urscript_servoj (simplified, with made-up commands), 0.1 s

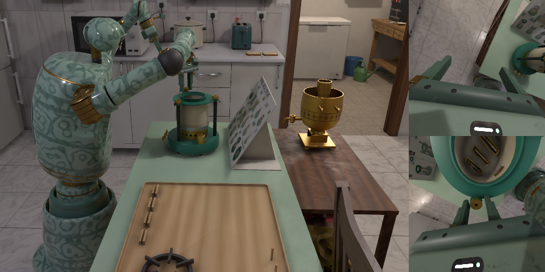R joints 133 2 -93 79 -102 115 -84, 496 48 235, 0 0 -100, -84 -54 0, 34. L joints 162 74 -94 121 162 -136 100, 415 342 346, 42 0 -91, -1 -100 0, 110. Torso joints 178. Base. Camera 272 -1500 705, 18 90 -41, 98 -19 1
right: servoj([2.3192, 0.0394, -1.6185, 1.3707, -1.7797, 1.9999, -1.4664])
right: rq_move(175)
left: servoj([2.8246, 1.2902, -1.6423, 2.1138, 2.8234, -2.3713, 1.7527])
left: rq_move(0)
set_torso([0.178])
set_base([0.000, 0.000, 0.0000])

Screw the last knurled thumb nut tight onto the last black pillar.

right: servoj([2.3203, 0.0369, -1.6180, 1.3677, -1.7791, 2.0009, -1.4698])
set_base([0.000, 0.000, -0.0001])
